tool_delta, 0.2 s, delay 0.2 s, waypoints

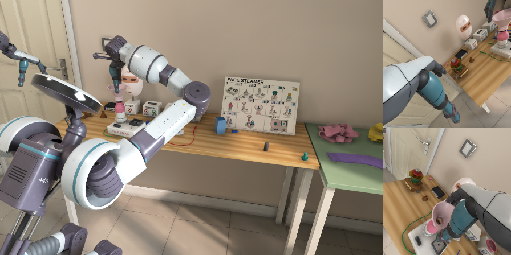R -379 466 1411, 0 100 2, -21 -2 98, 96, tips 22 1 154, 33 119 157, 9 117 155. L -815 447 1419, 0 100 0, -47 0 -88, 119, tips 21 14 152, 30 -130 154, 6 -130 154. Base. Camera 722, 1 44 90, 100 -3 0

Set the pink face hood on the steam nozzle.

R499500506500500500485t500517501i500497501m500486499 L500500500 B500500500
